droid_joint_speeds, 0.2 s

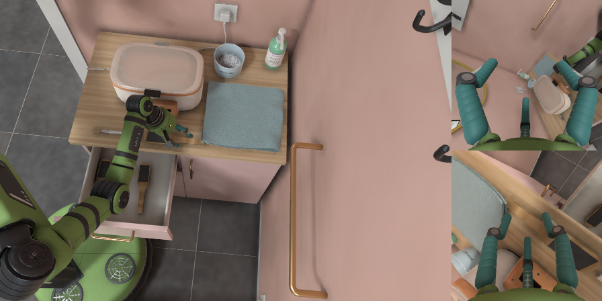R joints 41 -15 -33 63 -18 -99 -73, 581 -37 276, 35 -35 -87, -92 -30 -25, 59. L joints 74 54 8 118 -71 96 -7, 361 220 821, 58 -77 -28, -80 -47 -38, 102. Torso joints 721. Camera 318 -477 1396, 29 25 -92, 76 -65 7

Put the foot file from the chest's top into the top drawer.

[-0.01, -0.01, -0.01, -0.07, 0.00, 0.06, 0.03, 0.42, 0.00, 0.00, 0.00, 0.00, 0.00, 0.00, 0.00, 0.00, 0.000]
